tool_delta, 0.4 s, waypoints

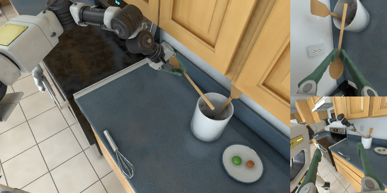R -161 466 -75, 5 11 99, 100 2 -6, 124. L 148 626 632, 68 71 17, -68 70 -22, 7. Camera 913, -1 79 62, 100 1 0

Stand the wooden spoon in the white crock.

R500500500 L553475553495472545493
